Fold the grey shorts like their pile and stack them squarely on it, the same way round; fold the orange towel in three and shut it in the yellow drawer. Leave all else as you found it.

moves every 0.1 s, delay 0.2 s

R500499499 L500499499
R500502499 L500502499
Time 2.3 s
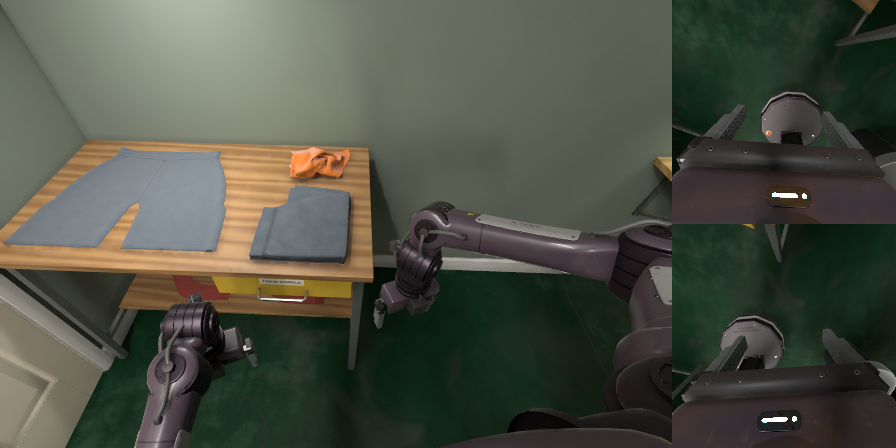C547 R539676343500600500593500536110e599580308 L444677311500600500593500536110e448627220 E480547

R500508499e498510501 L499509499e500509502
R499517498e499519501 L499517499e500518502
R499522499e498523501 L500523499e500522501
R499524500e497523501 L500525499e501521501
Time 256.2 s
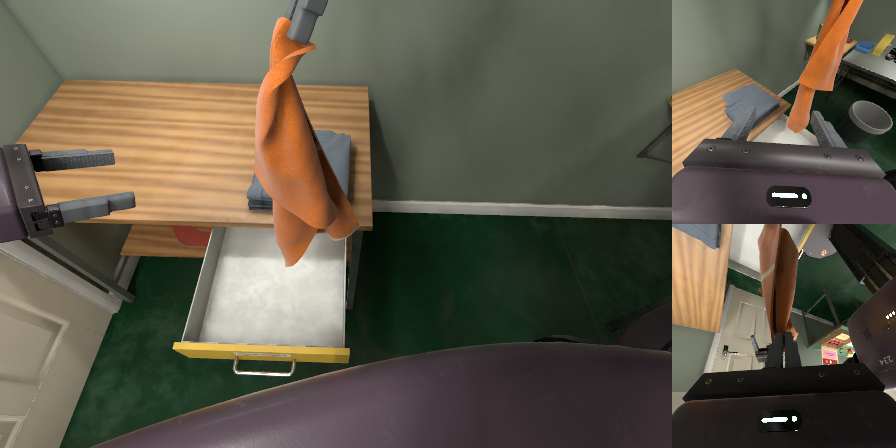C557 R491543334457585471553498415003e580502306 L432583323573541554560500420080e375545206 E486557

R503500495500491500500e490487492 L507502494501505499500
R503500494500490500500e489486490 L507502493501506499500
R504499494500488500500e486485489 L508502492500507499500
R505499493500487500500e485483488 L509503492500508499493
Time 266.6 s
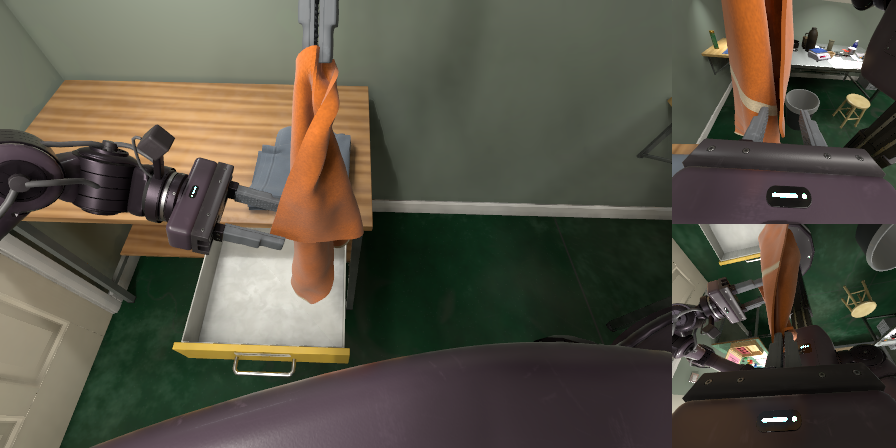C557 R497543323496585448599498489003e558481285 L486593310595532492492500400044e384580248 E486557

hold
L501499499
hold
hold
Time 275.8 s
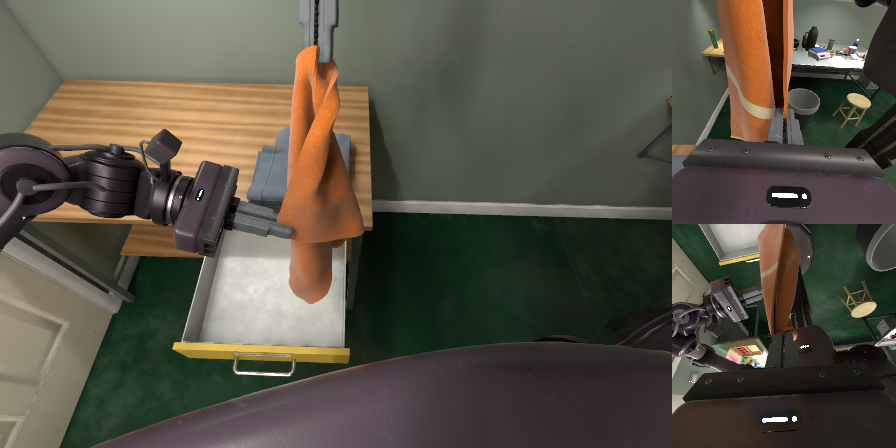C557 R497543323496585448599498489003e558481285 L487593310594532492492500400003e384581249 E486557

hold
hold
hold
hold
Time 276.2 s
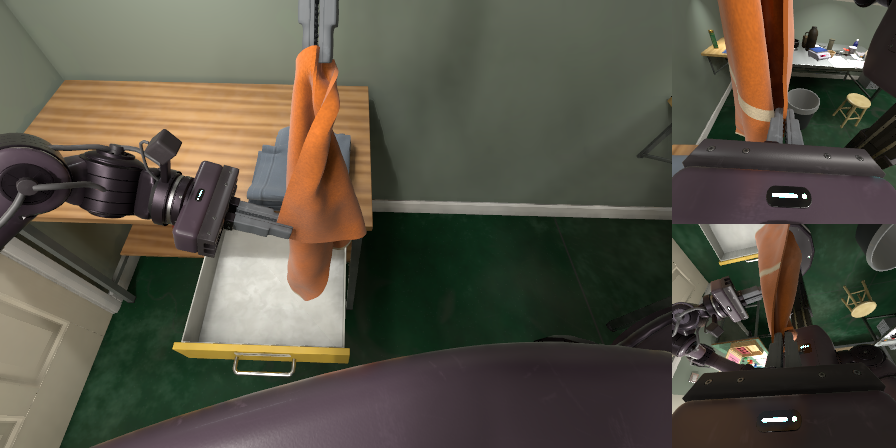C557 R497543323496585448599498489003e558481285 L487593310594532492492500400003e384581249 E486557

hold
hold
hold
hold
hold
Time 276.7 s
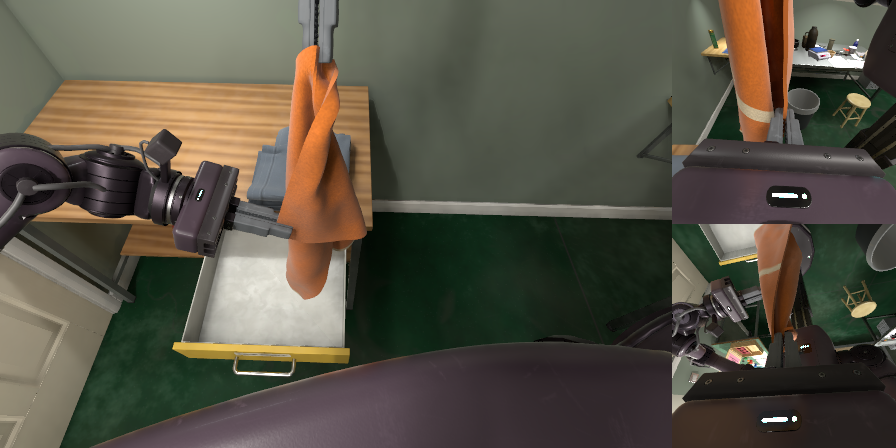C557 R497543323496585448599498489003e558481285 L487593310594532492492500400003e384581249 E486557

hold
hold
hold
hold
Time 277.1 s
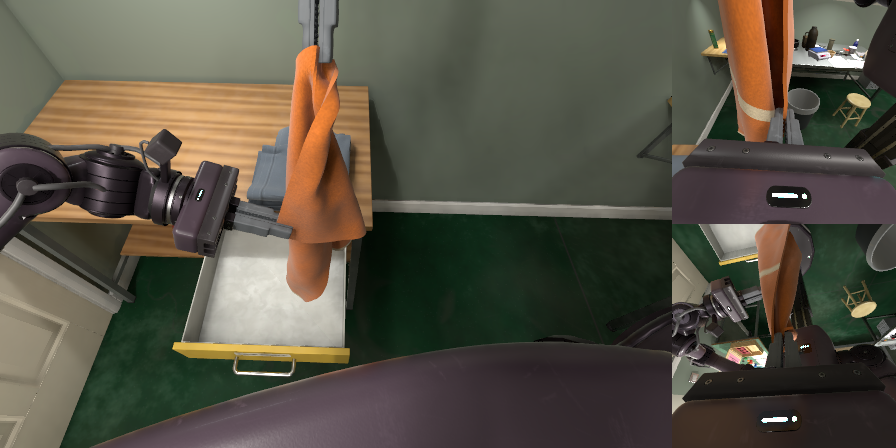C557 R497543323496585448599498489003e558481285 L487593310594532492492500400003e384581249 E486557

hold
hold
hold
hold
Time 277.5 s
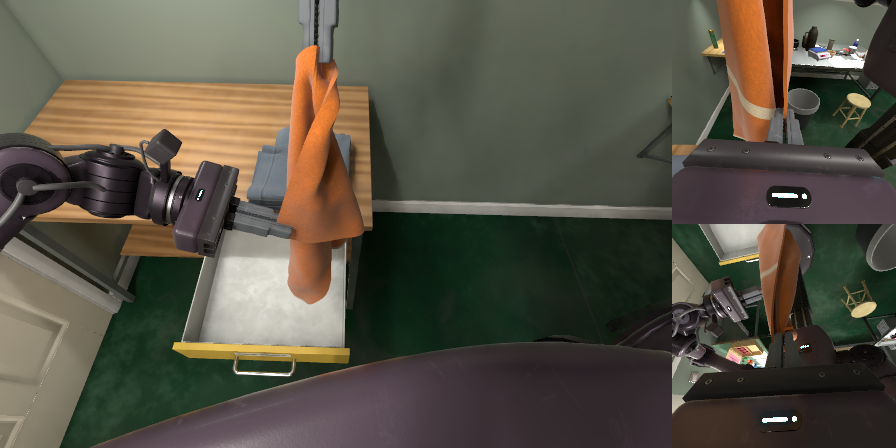C557 R497543323496585448599498489003e558481285 L487593310594532492492500400003e384581249 E486557

hold
hold
hold
R501499499500501500500 L500499499500499500500
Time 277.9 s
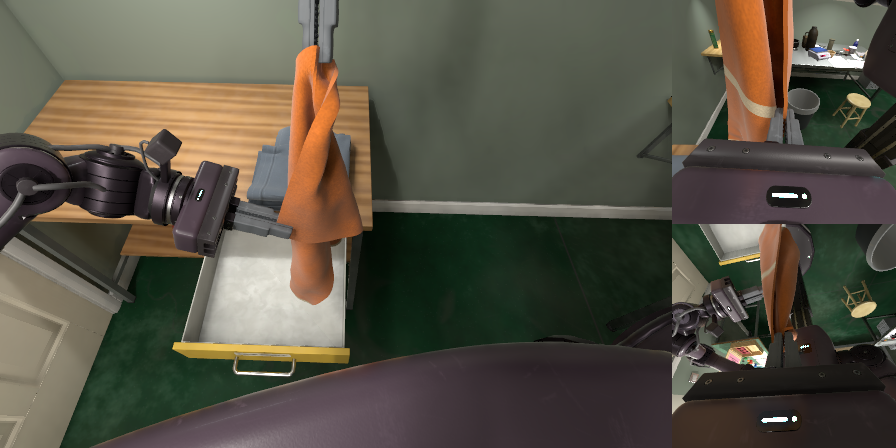C557 R497543323496585448599498489003e558481285 L487593310594532492492500400003e384581249 E486557

R502499501500508500500 L496497500500497501500
R502500503500515500500 L492496501501494502500
R502500504500518500500 L491495501502493502500
R503499504500518500500 L491495502502493502500
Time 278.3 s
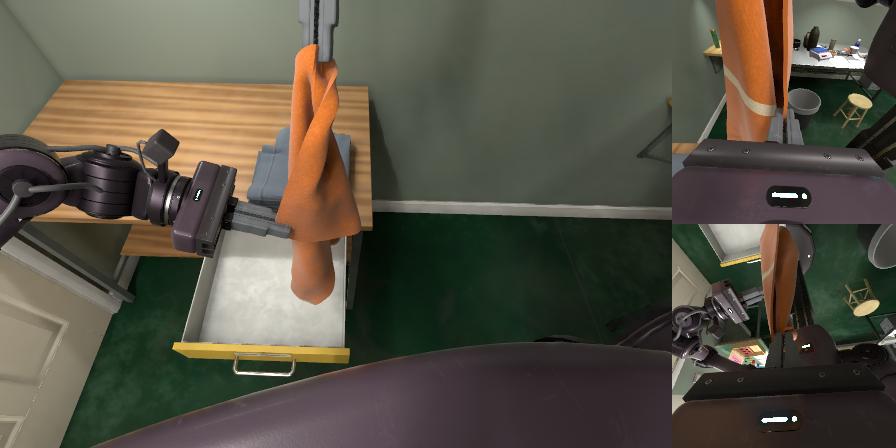C557 R497543324493585448599498484003e559482286 L486593310594533494494500400003e384581247 E486557

R502499504500519501500 L491495502502493502500
R502499505500519501500 L491494502502493502500
R502499505500518500500 L491495503502493502500
R502499505500518500500 L491495502502493502500
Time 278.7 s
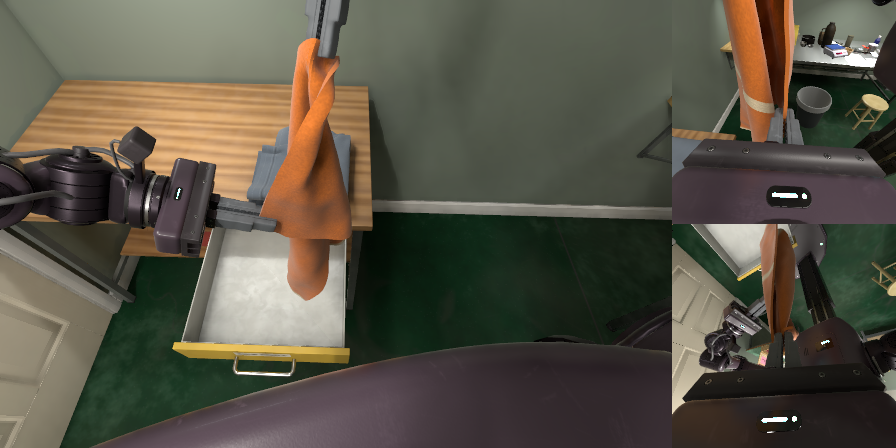C557 R497543326479585452590498457003e569485289 L481591311593536505504503400003e380578241 E486557

R501500504500518500500 L492495502502492502500
R501500504500519500500 L493494502501492502500
R502499505500519500500 L493494503502493502500
R502499505500518500500 L493495503502493503500
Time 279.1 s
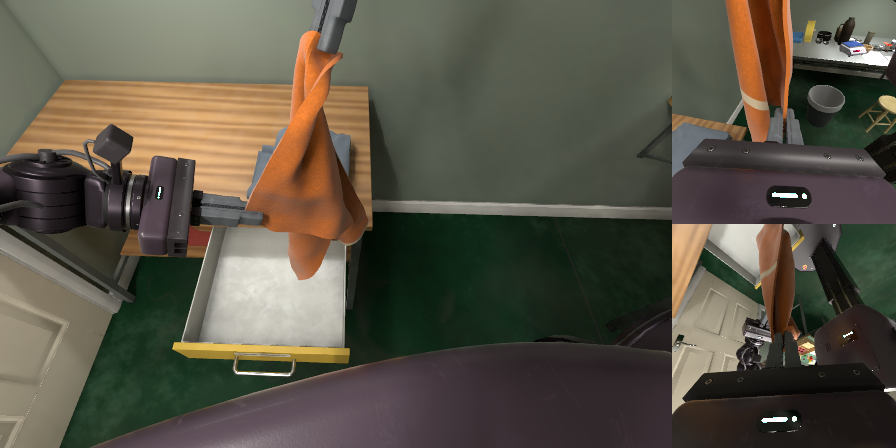C557 R498543329466585460575498434003e579489292 L477589313591538517516506401003e378575235 E486557

R502499504499517500500 L494495503502494503500
R502500504497517500500 L494496502503496504500
R502500504496516501500 L494495502504497505500
R502500504496516501500 L494495503503496505500
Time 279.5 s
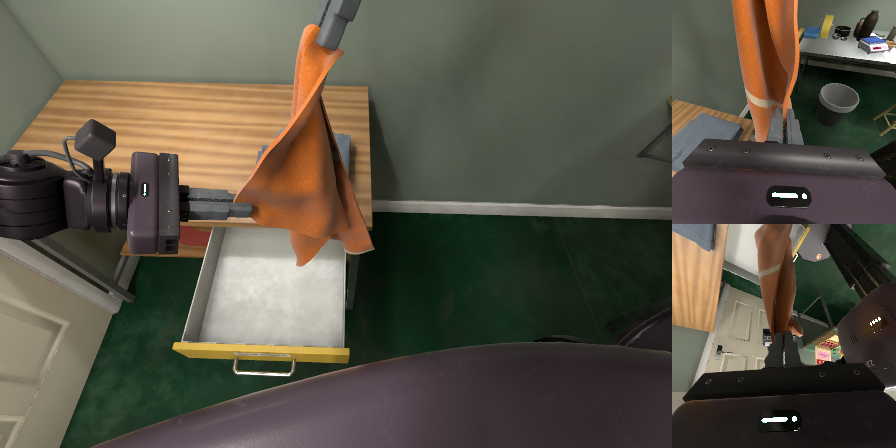C557 R498543331458585469556498417003e587495294 L474587314587541526524509403003e376572231 E486557

R502499504496516500500 L495496503503496505500
R502499503497516500500 L496496502504497505500
R502500503497516500500 L495495503504497505500
R502500503496516501500 L495495503503496505500
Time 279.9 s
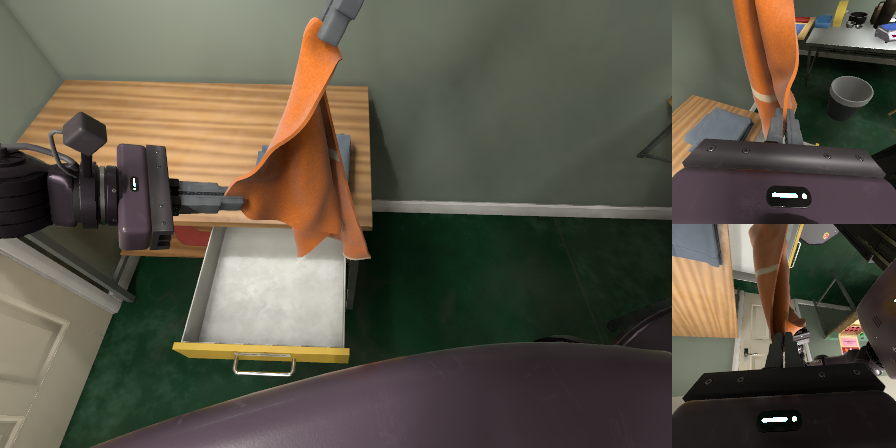C557 R498543334450583476531492405003e593500296 L471585316582546534529516406003e375570230 E486557

R501500504496516501500 L496495503503496505500
R502501504496517500500 L496495504503496505500
R502501504496516500500 L495495504503497504500
R502500504497516500500 L495495503503497504500
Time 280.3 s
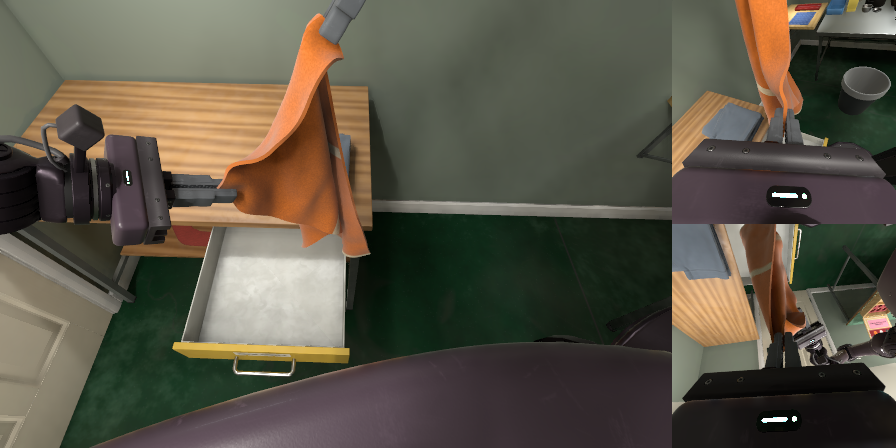C557 R499544336444582485506486401003e598505297 L468583318576551540533523408003e375568230 E486557

R502500503497516500500 L496495503504496505500
R502501503496516501500 L496495503504496505500
R502501503496517501500 L496495503503497505500
R502501503496517500500 L496495504503497505500
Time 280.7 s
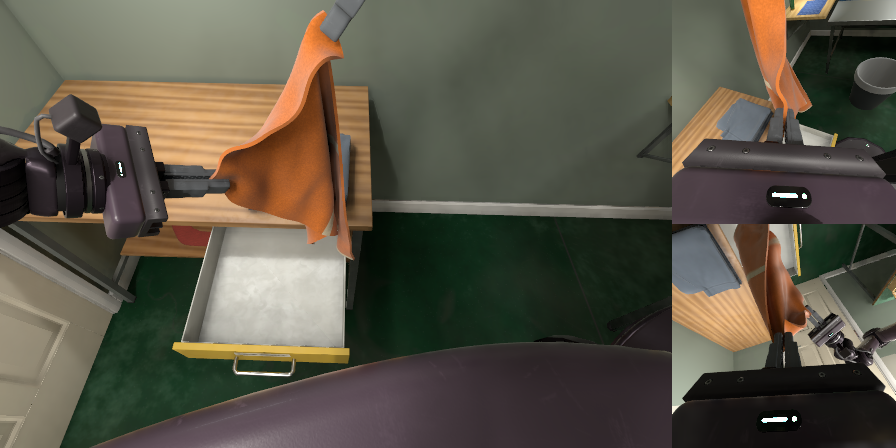C557 R499544338442581495481480404003e602508296 L466581320570554546536530411003e375567231 E486557

R501501504497516500500 L496495504503496505500
R501501504497516500500 L495494504503496505500
R501500503496516500500 L495494504504497505500
R501501503496516501500 L496494503504497505500
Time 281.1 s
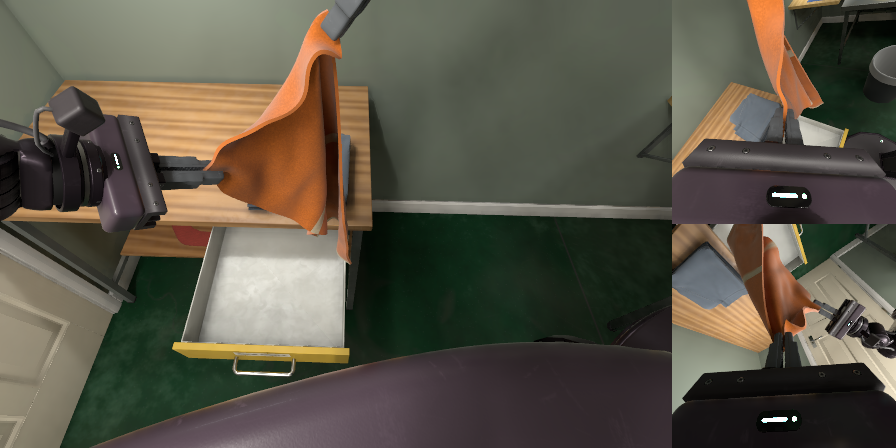C557 R500545340441581505458475413003e603510296 L464579322564557552538536415003e374566233 E486557

R501501503496516503500 L496494503503496505500
R501500503496516504500 L495493503503496505500
R501501502497515505500 L495493504503497506500
R500501502497515506500 L495493504503497506500
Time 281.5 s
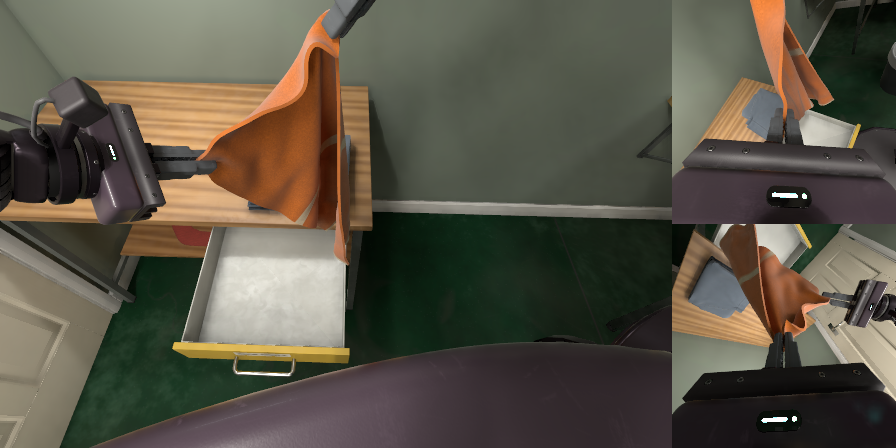C557 R500546343442580514438468428003e605512296 L462577324556559558539543419003e375565236 E486557

R500500503497516506500 L495493504502497506500
R500500503496516505500 L495493503502497506500
R500501502496515505500 L494493504503497506500
R500501502497515505500e502501498 L494493504503497506500
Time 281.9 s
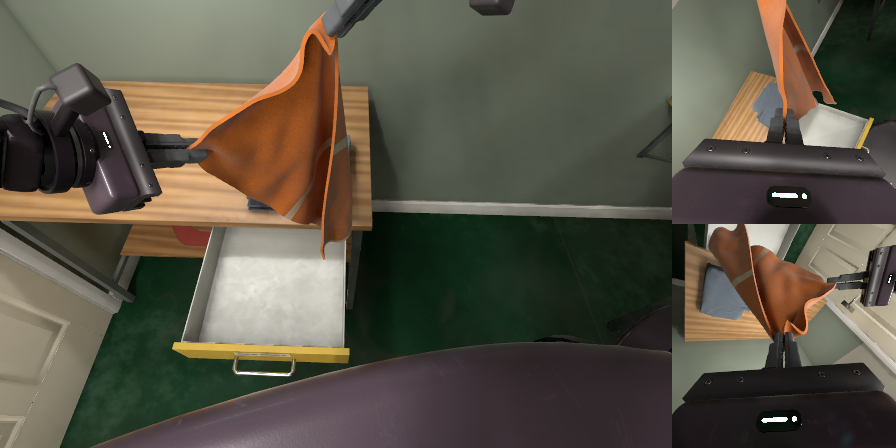C557 R500546344440577523428460444003e607515296 L459574326549561563539549422003e375563240 E486557

R501501502497516506500 L495493503503497506500e501490509
R501501502497516506500 L495492503503497506500e501487508
R501501502496516505500 L495492503503497506500e502489509
R501502503496516505500 L495493504503497506500e503492511
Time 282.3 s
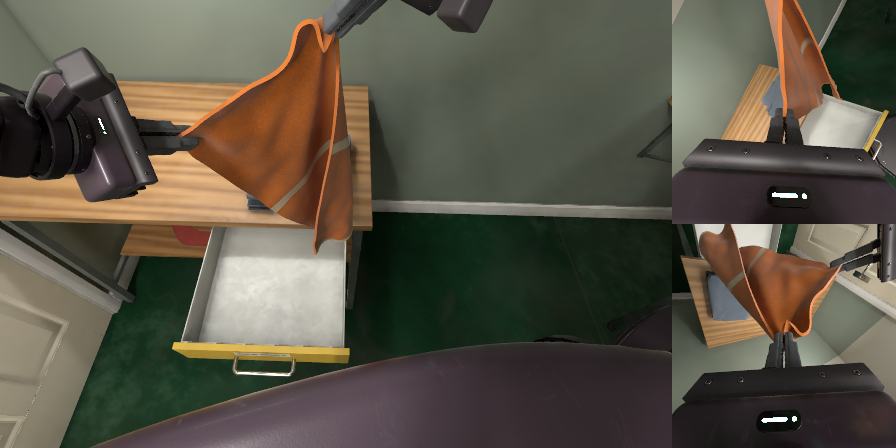C557 R500547346441574533420452465003e608516295 L457571329541562567537555426003e376560244 E486557

R501502503497515505500 L495493504502497506500e503491512
R501501502497515505500 L495492505502497506500e502487510
R501501502496516505500 L496491504503497506500e503488510
R501501502496516505500 L496491503503497506500e502490509
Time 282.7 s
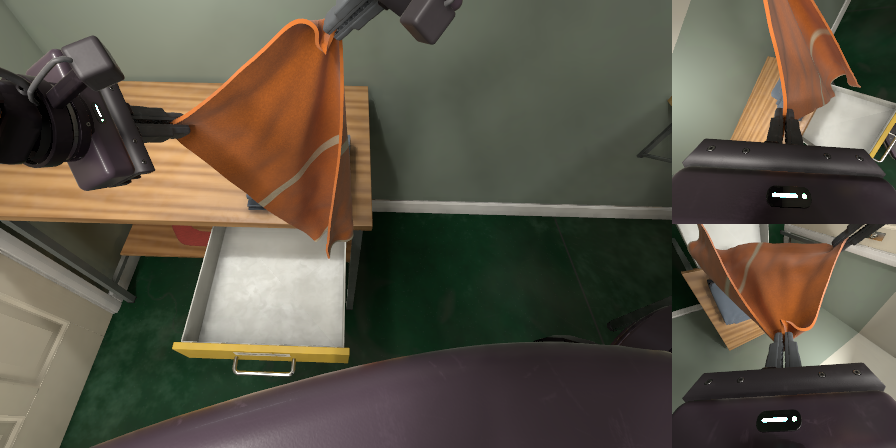C557 R500548348445571543419443491003e608516295 L454568331530563571535562430003e377556249 E486557

R501501502497515505500 L496491503503497506500e503488509
R501502502497515506500 L496492504503496506500e504486511
R502502502498516507500 L497492504502496507500e505483511
R502501503499516507500 L497491504501496508500e506474510
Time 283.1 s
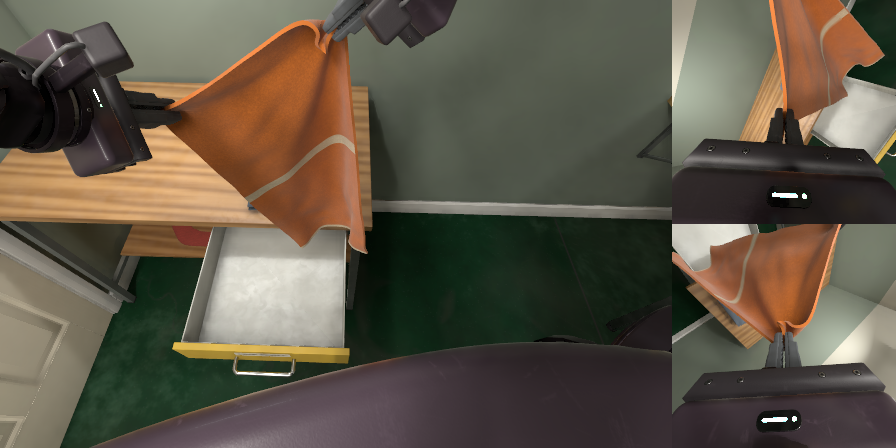C557 R500549349450570551423437511003e606513296 L452565333523563574532567433003e378550252 E486557

R501500503500516508500 L498491503501495508500e505467506
R500500502500515508500 L497491503502495508500e507465503
R500501502500515508500e490490502 L497491503501496508500e509465502
R501501502500516508500 L497491503501496508500e511466502
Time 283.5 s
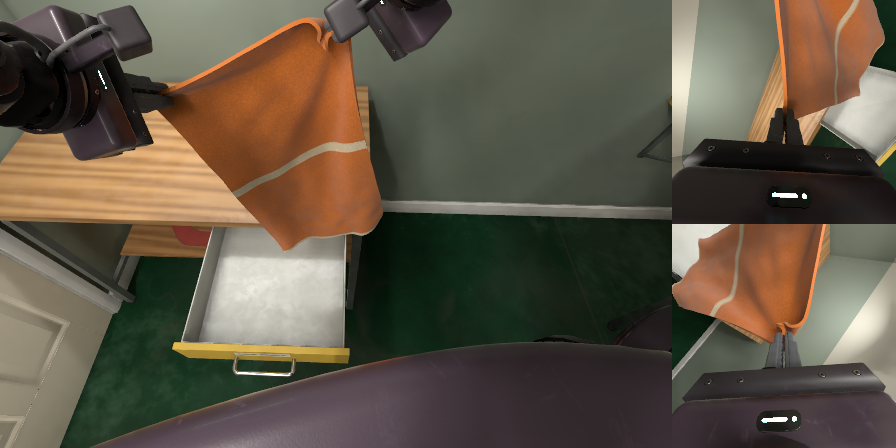C557 R501550351457566562437429532003e603511297 L451561336509563577528573437003e380539256 E486557

R500501502499516508500 L497491503501495508500e513466502
R500501502499515508500 L496491503501495508500e515467502
R501501503500515508500 L497490504501495509500e517468503
R500501503500516508500 L497490504501495509500e519469502
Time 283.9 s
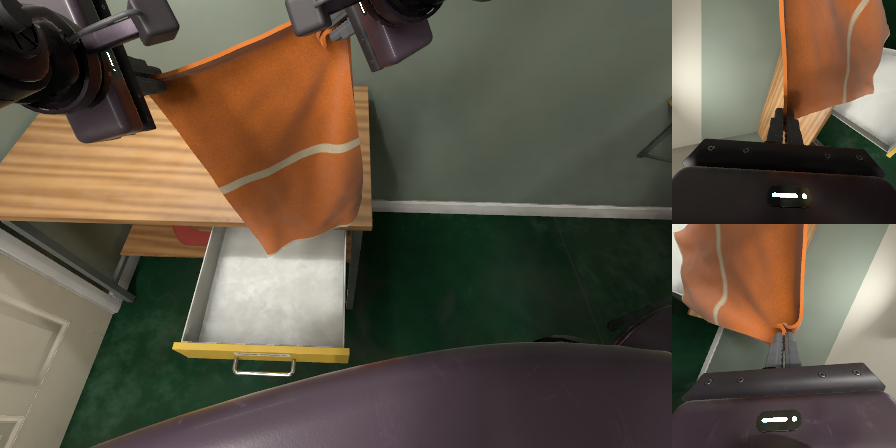C557 R501551353464562570453423544003e598507298 L449558338498562578524576440003e385523257 E486557

R500501502500516508500e478484501 L498491503501496508500e519471500
R501501501500515507500e478481496 L498491502502496507500e519474499
R501500500500509504500 L498493500501497505500e513485501
Le505496502
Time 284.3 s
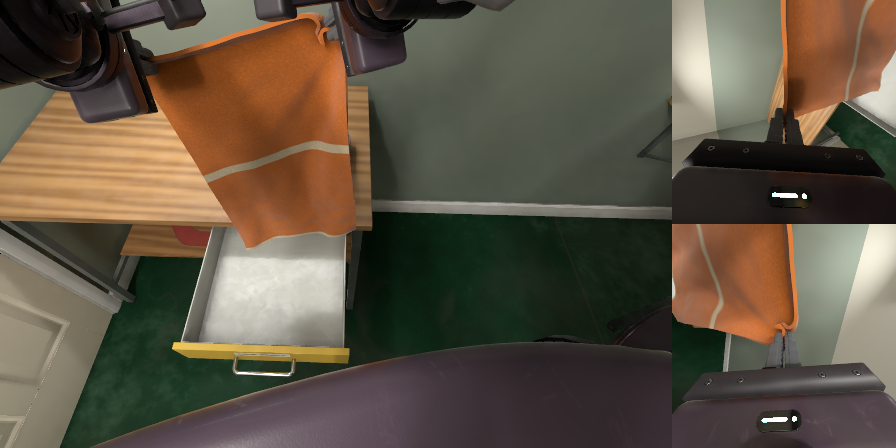C557 R500552355475558577478419554003e590501299 L448554340483560578518580442003e393509257 E486557

R501500499
hold
hold
hold
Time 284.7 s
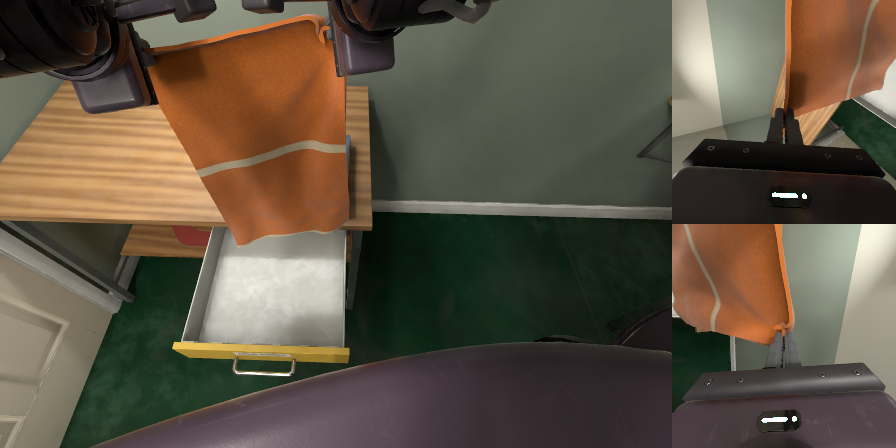C557 R500552355478557579485418555003e587498299 L447552341479559578516581444003e396505257 E486557

hold
hold
hold
hold
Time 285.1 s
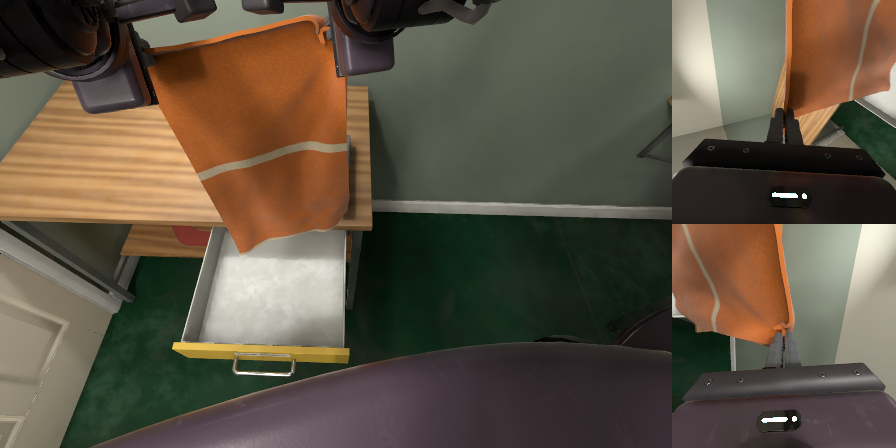C557 R500552355478558579485418556003e587498298 L447552341479559578516581443003e396505257 E486557

hold
hold
hold
L500500498
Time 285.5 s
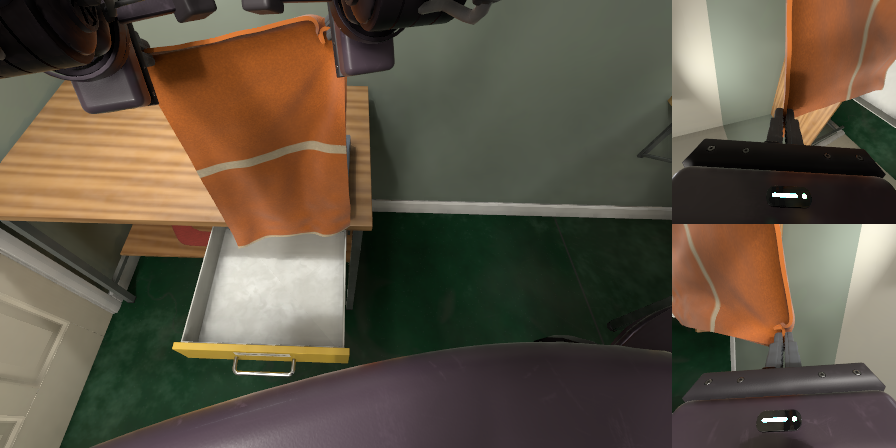C557 R500552355478557579485418556003e587498298 L447552341479559578516581443003e396505257 E486557

hold
hold
hold
hold
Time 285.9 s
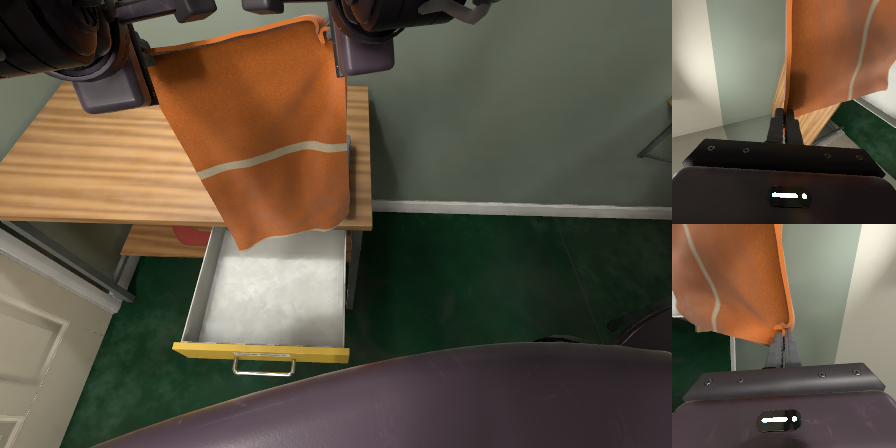C557 R500552355478557579485418556003e587498298 L447552341479559578516581443003e396505257 E486557

hold
hold
hold
hold
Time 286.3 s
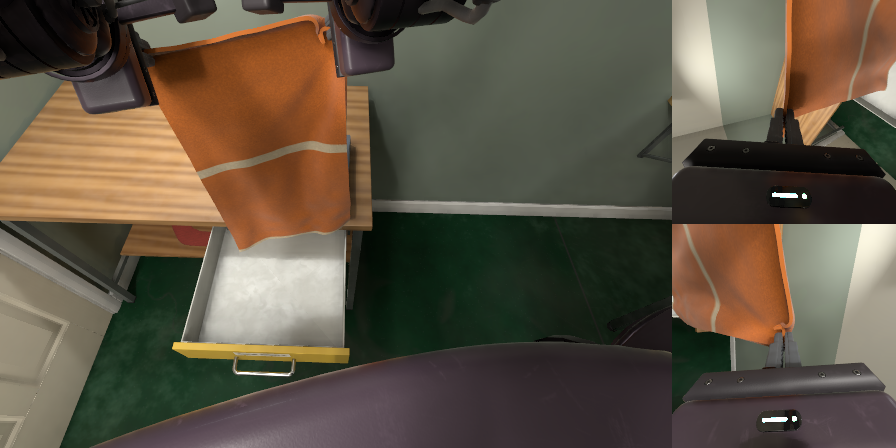C557 R500552355478557579485418556003e587498298 L447552341479559578516581443003e396505257 E486557

hold
hold
hold
hold
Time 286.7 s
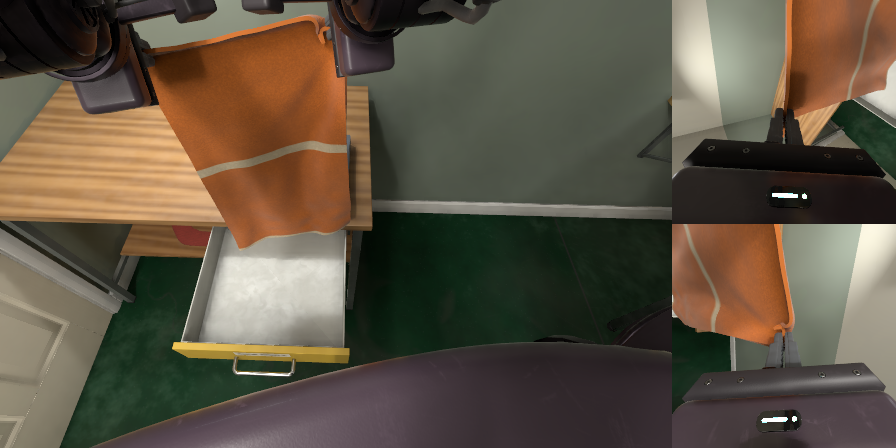C557 R500552355478557579485418556003e587498298 L447552341479559578516581443003e396505257 E486557

hold
hold
hold
R502500505500499501500 L501499505501500501500e504495501
R504500512501498502500 L503499511502500501500e509490500
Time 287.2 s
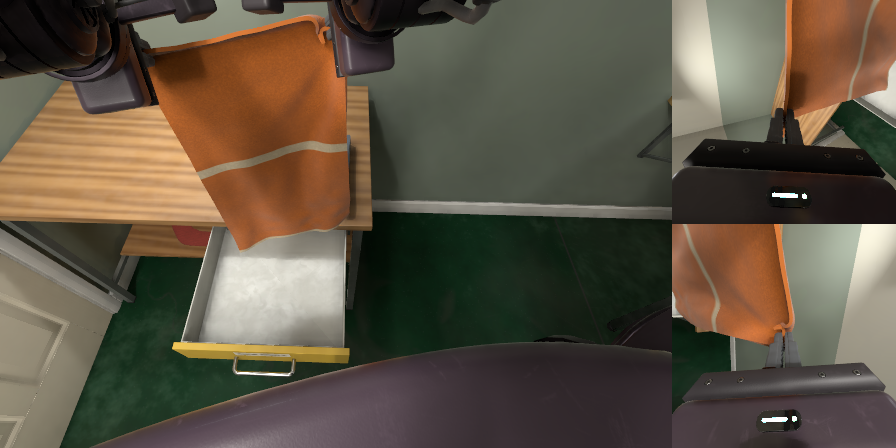C557 R500552355478557579485418556003e587498298 L447552341479559578516581443003e396505257 E486557

R506501517502497502500 L505499516503500501500e511489501
R506501519502496503500 L506498519503500501500e513490503
R506501521502495504500 L506497521503500501500e515490505
R506501523502494504500 L506498522503500501500e515491507
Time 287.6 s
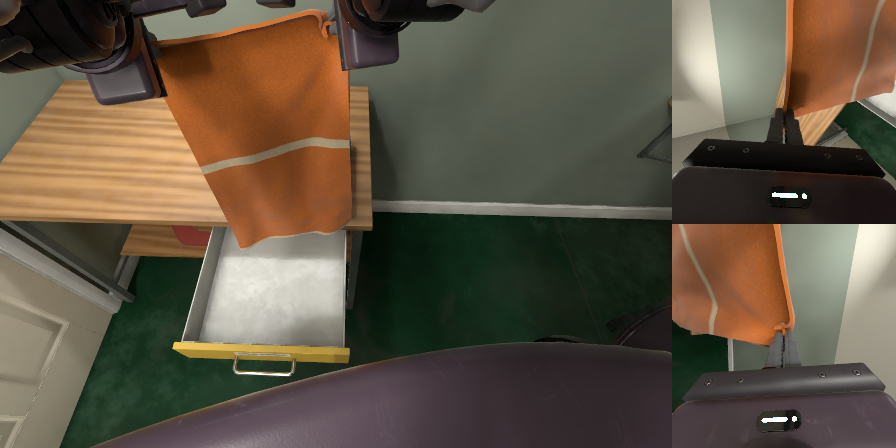C557 R501552360475556579485417554003e591502300 L448552346478557580515582445003e400501257 E486557

R506501524502494504500 L506497523504500501500e514495510
R506501524503494504500 L506497524504500501500e512500514
R506500525503494504500 L505498525504501501500e511503516
R506500526503493504500 L505498525504501501500e511504515
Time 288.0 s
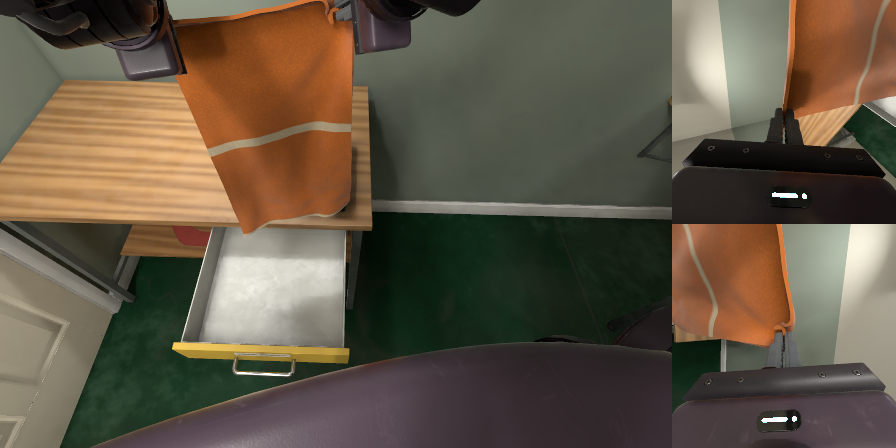C557 R503553369467553578486415552003e599511300 L450551355477553581514585448003e406497259 E486557

R506501525503494504500 L505498524504500501500
R506500523503494504500 L506497523504500501500e509509518
R505499521503495504500 L505498521503500501500
R505500519503495504500 L504498519503500500500
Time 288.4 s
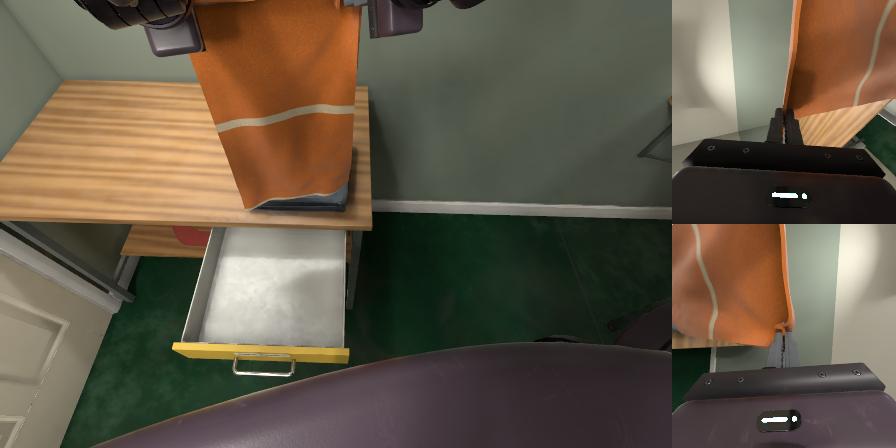C557 R506554382455548576487413547003e606519300 L453550368477548585512588454003e411498265 E486557

R504500516502496503500 L503498516503500500500
R503499512502497502500 L502499511502500501500
R501498506501498501500 L501499505
L499498500
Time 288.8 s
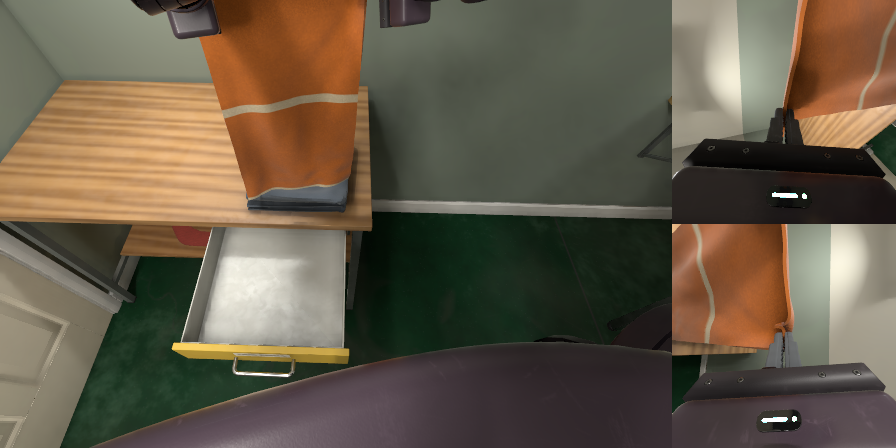C557 R508555391447543574488411543003e608525299 L455550377476545586512589457003e415501271 E486557

L498498498501500500500
hold
R499499498
hold
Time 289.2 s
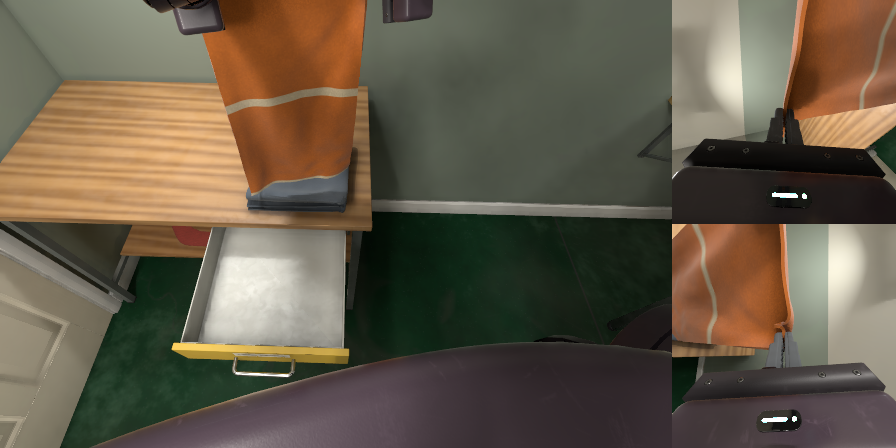C557 R508554393446542573488410543003e609525300 L455550379476544587511590458003e416501272 E486557

R499500499 L499500498
R498500499 L498499498
R497499498
L498499497
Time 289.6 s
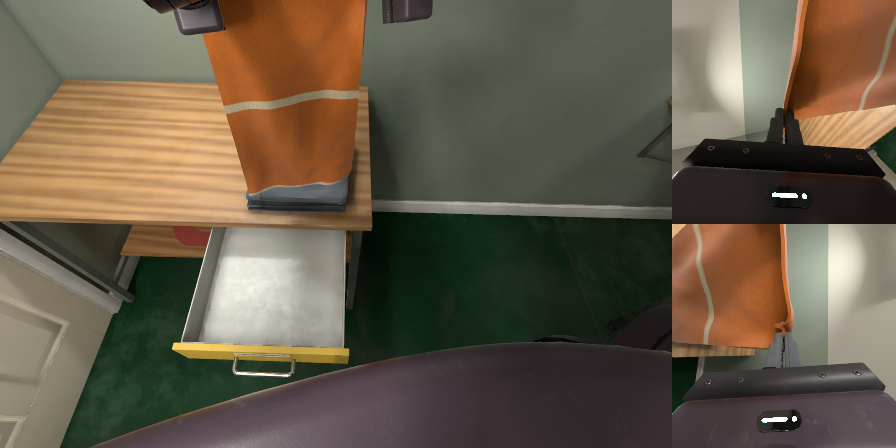C557 R508555393446542573488410543003e609525300 L455550379476544587511590458003e416501272 E486557

hold
L499499498
R500499498
hold
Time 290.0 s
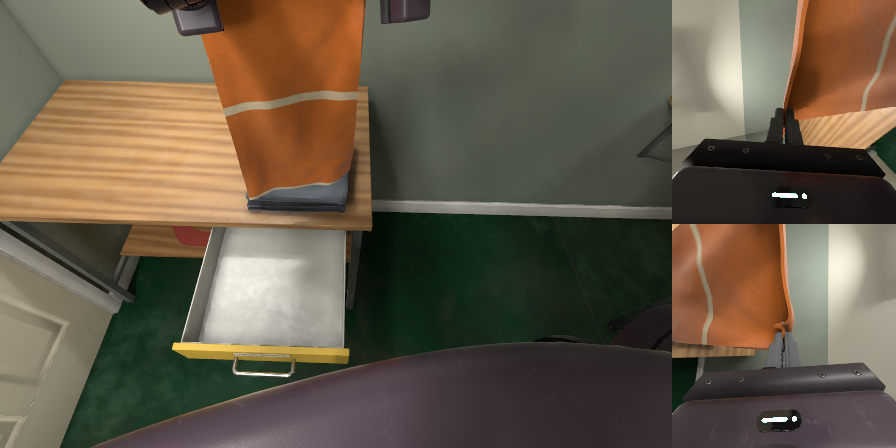C557 R507555393446542573488410543003e608525300 L455550379476544587511590458003e415501272 E486557

hold
hold
hold
hold
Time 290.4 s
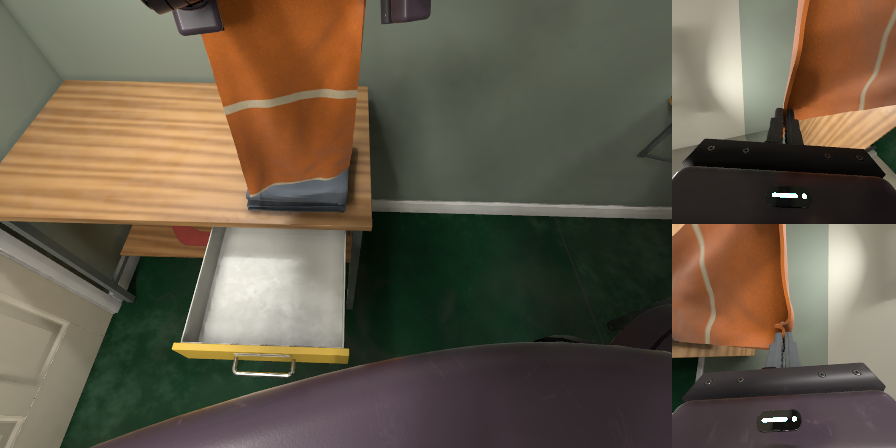C557 R507555393446542573488410543003e608525300 L455550379476544587511590458003e415501272 E486557

hold
hold
hold
hold
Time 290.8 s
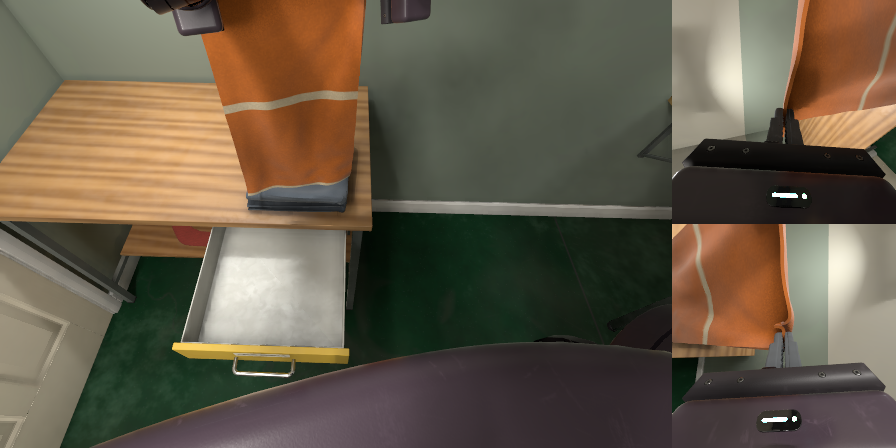C557 R507555393446542573488410543003e608525300 L455550379476544587511590458003e415501272 E486557

hold
hold
hold
hold
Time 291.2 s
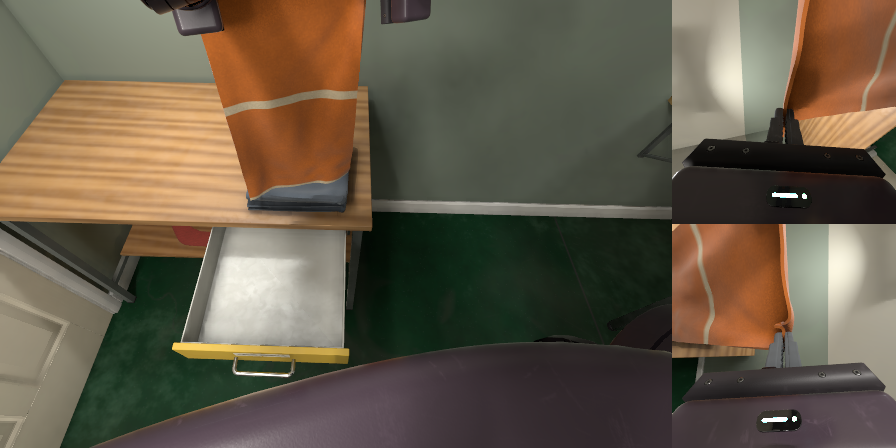C557 R507555393446542573488410543003e608525300 L455550379476544587511590458003e415501272 E486557

hold
hold
hold
hold
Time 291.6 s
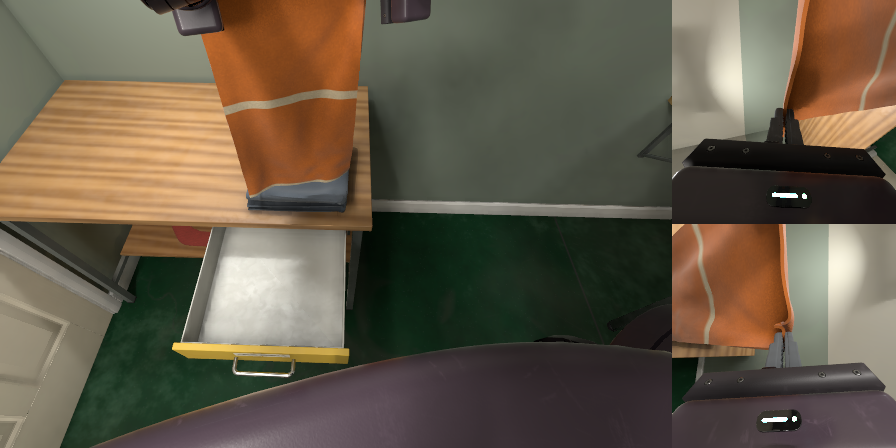C557 R507555393446542573488410543003e608525300 L455550379476544587511590458003e415501272 E486557

hold
hold
hold
hold
